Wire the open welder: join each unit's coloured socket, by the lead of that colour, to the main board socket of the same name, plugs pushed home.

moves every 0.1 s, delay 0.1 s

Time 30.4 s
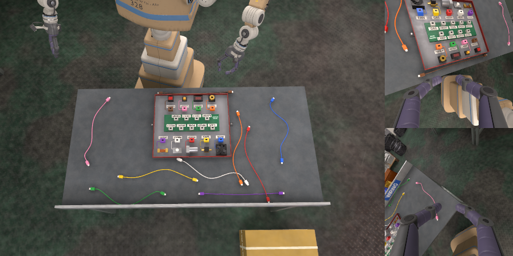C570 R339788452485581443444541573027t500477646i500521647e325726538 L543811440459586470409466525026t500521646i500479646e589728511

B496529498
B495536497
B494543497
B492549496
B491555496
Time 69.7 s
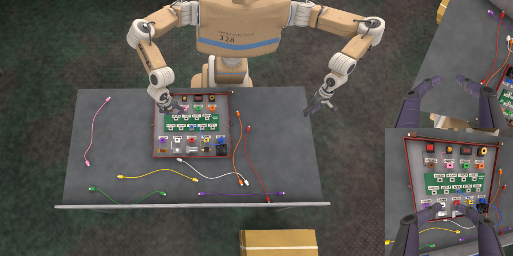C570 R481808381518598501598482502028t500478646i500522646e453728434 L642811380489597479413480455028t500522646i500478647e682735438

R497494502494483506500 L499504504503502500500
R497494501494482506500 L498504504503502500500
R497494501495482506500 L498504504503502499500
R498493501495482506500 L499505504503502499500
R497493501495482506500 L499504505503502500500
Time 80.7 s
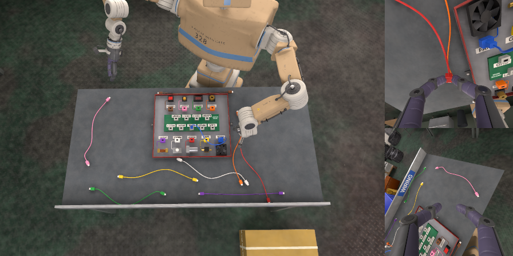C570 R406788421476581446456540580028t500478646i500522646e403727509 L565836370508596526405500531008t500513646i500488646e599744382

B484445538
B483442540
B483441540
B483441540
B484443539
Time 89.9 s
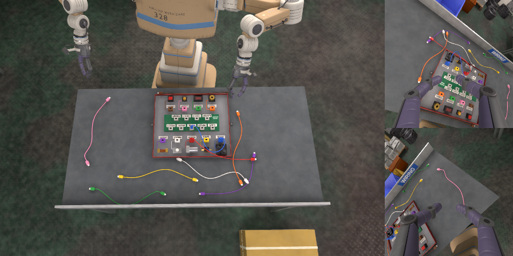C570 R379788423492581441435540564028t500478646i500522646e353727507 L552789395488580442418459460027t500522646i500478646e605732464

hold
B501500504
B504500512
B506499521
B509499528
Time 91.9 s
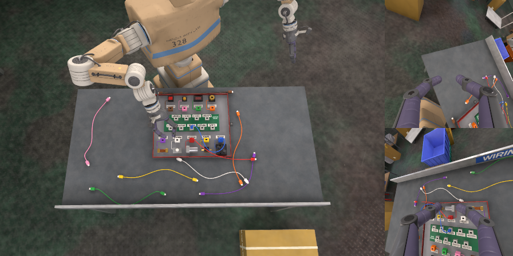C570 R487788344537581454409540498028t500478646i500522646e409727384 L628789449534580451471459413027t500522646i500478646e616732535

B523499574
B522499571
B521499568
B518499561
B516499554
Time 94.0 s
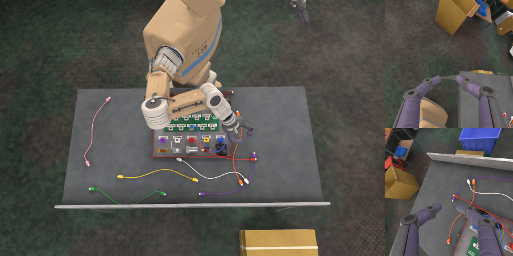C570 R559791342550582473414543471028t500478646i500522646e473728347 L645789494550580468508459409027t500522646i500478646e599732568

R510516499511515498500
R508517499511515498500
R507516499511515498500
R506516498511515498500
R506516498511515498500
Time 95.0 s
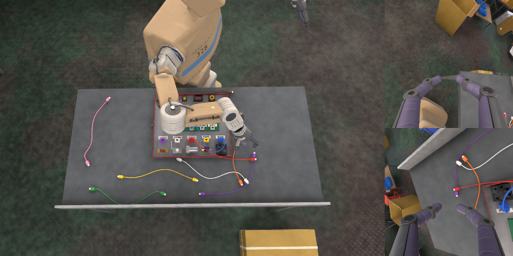C570 R567810341542589481418546535028t500478646i500522646e485735346 L645789494550580468508459409027t500522646i500478646e599732568

R506516497510515498500
R505516498510515498500e510508500
R505516498510515498500
R505516498510515498500
R505516498510516498500
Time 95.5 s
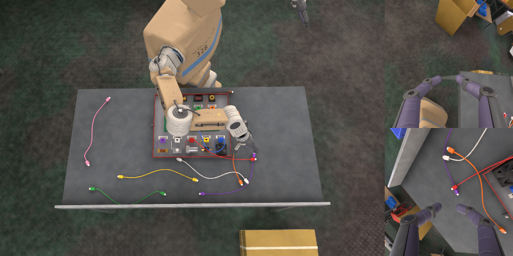C570 R571820339540591487436537567028t500478646i500522646e491741345 L645789494550580468508459409027t500522646i500478646e599732568

R505516498510516498500
R504516498510516498500
R504516498510516498500
R505516498510516498500
R504516498510515498500
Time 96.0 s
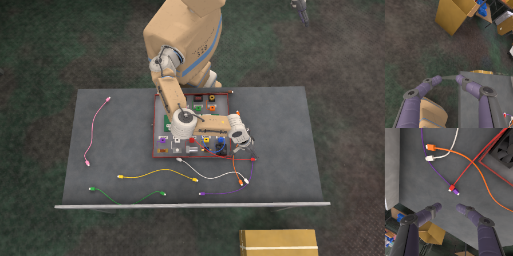C570 R574830338539592493461524589028t500478646i500522646e494748345 L645789494550580468508459409027t500522646i500478646e599732568

R504517498510516498500
R504516498510516498500
R504516498509515498500
R504516498509515498500
R503513498508513498500
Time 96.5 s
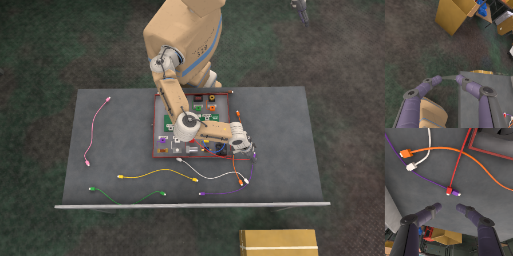C570 R577839337541591498489507599028t500478646i500522646e497756344 L645789494550580468508459409027t500522646i500478646e599732568

R502509499506510498500
R501504500503505499500
R499501500501502500500
hold
R499498501
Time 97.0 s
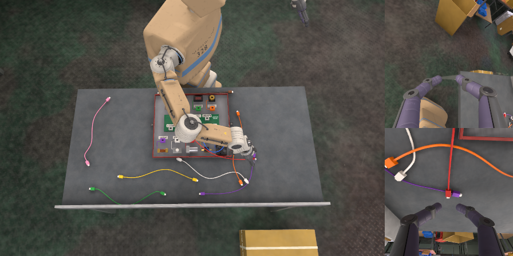C570 R578843336542591500501500600028t500478646i500522646e497759345 L645789494550580468508459409027t500522646i500478646e599732568

R499500500500500499500
R501510500500502494500
R501521499499504490500
R500524499499503492500
R499520499t500505500i500496500
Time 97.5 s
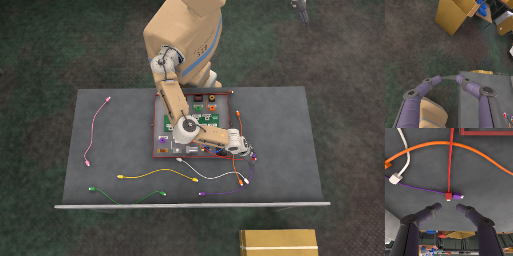C570 R579849336549587497505500600028t500478646i500522646e494765343 L645789494550580468508459409027t500522646i500478646e599732568

R499515501
R499508501
R498507500t500505500i500498501
R498507499
R497507498t500504500i500499502e504499502
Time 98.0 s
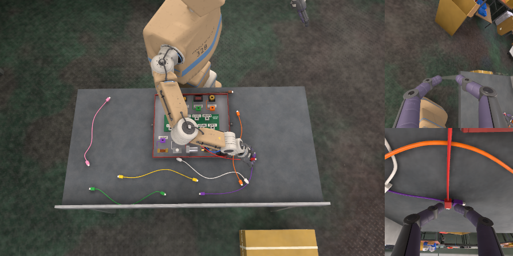C570 R580853336552586498505500600017t500484646i500517645e494768344 L645789495550580468508459409027t500522646i500478646e599732568

R497507498t500505500
hold
Rt500500499i500503502
Rt500506497i500494499
Rt500514493i500480493
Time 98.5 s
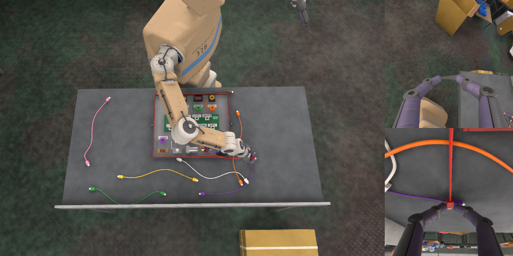C570 R580853336552586498505499600013t500488646i500517644e494767344 L645789495550580468508459409027t500522646i500478646e599732568

Rt500523487i500468484
hold
Rt500521488i500471485
R497505502500500501500t500510495i500485493
R497505502t500499501i500499500
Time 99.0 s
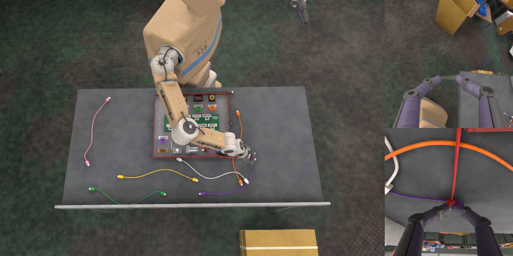C570 R579854335552586497505500600003t500493643i500513643e494767344 L645789494550580468508459409027t500522646i500478646e599732568

R497504502t500496501i500502499
R497501502t500495501i500504500
R498494502t500497500i500505501
R498483501
R499475501i500504501
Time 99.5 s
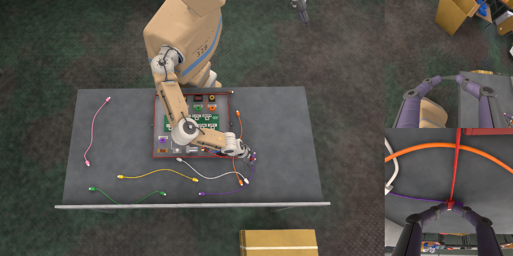C570 R579852336551586498505500600011t500487644i500515643e494765343 L645789494550580468508459409027t500522646i500478646e599732568

R499471501t500494501i500502502
R498478500t500492501i500503502
R499488500t500493501i500503502
Rt500496501i500503502
R499499501t500498501
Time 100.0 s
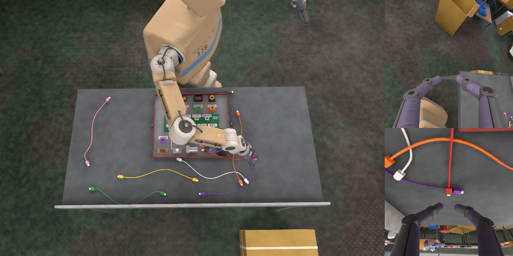C570 R579843336551586497505500600022t500480645i500519645e492761343 L645789494550580468508459409027t500522646i500478646e599732568

hold
R498505501500501500500
R499516500500504502500
R499524500500504502500
R499523500500502501500
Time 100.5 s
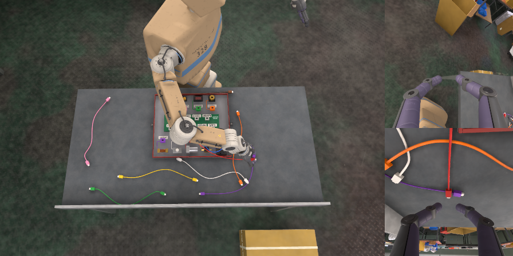C570 R579848335549587496508500600027t500478646i500521647e494764343 L645789494550580468508459409027t500522646i500478646e599732568

R499517500t500505500i500495500
R499511500
R498509501t500505500
Rt500505500i500497501
Rt500505500
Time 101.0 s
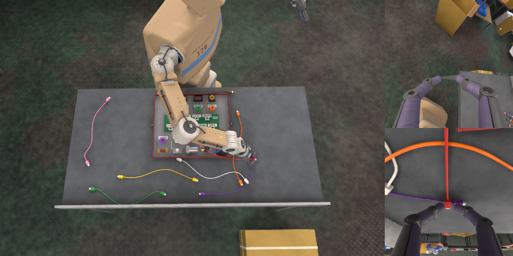C570 R580853336550587496509499600017t500483646i500517645e495767344 L645789495550580468508459409027t500522646i500478646e599732568

R496508497t500505500
Rt500501500i500499502
Rt500499500
Ri500502502
Rt500508497i500494499
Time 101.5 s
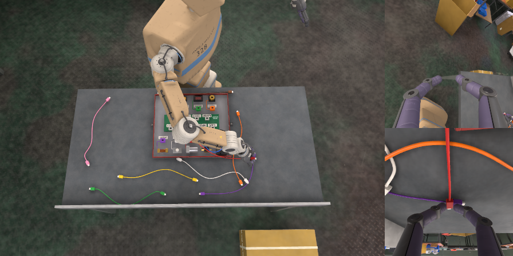C570 R580853336550587497509499600013t500487646i500517645e495767344 L645789495550580468508459409027t500522646i500478646e599732568

Rt500518492i500481492
Rt500525487i500468484
Rt500522487i500469484
Rt500519490i500474488
Rt500508497i500489496
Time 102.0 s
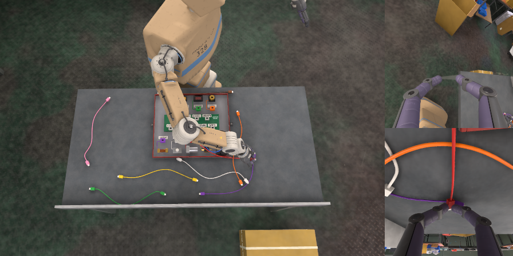C570 R579854335550587496510499600003t500493644i500513643e495767344 L645789494550580468508459409027t500522646i500478646e599732568

R497505502t500499501i500501500
R498504502t500497501i500503500
R498501502t500495500i500506500
R497491501t500497499
R498481501
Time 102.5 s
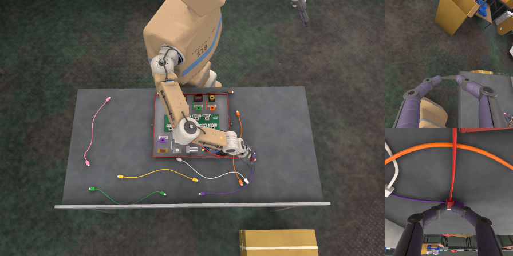C570 R579854335549587496509500600009t500488645i500513642e495766344 L645789494550580468508459409027t500522646i500478646e599732568

R499473501t500497500i500504501
R498472501t500493501i500502502
R499480501t500493501i500502503
Rt500494501i500502503
hold
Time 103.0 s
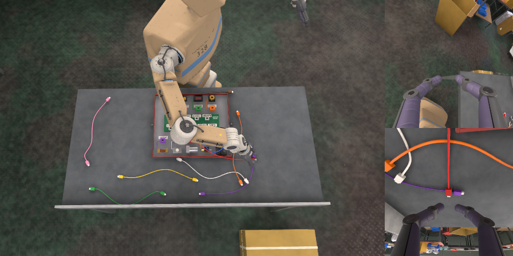C570 R579843335549587495509500600023t500480645i500520645e493761343 L645789494550580468508459409027t500522646i500478646e599732568

Ri500501501
hold
hold
hold
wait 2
R494510500500497499500e498502500
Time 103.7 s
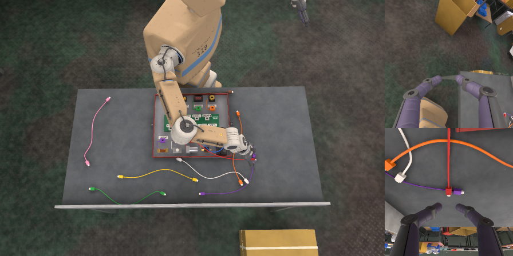C570 R579843335549587496509500600026t500478646i500521647e493761343 L645789494550580468508459409027t500522646i500478646e599732568

R490521499500494498500e495508499
R491524499500495499500e498513500
R495520500
R498514501
R500508501
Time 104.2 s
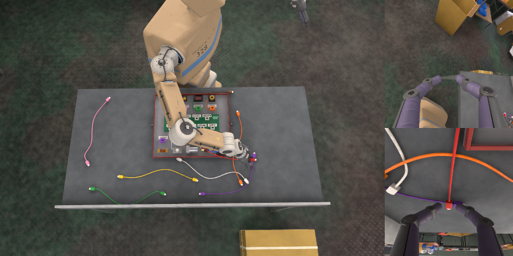C570 R576853335550587499503499600026t500478646i500521647e492766343 L645789494550580468508459409027t500522646i500478646e599732568

R503503501
R506500500
R508499500
R507499501
hold
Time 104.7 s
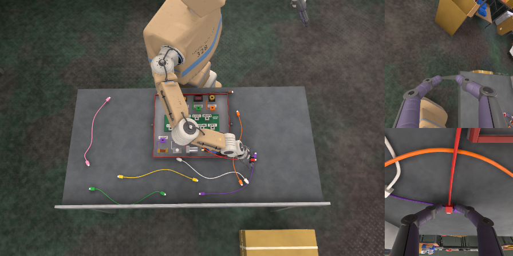C570 R579855335550587499503500600026t500478646i500521647e496767344 L645789494550580468508459409027t500522646i500478646e599732568

R498499501t500504500i500495500
hold
Rt500504500i500495500
R498499501t500504500i500495500
Rt500504500i500495500
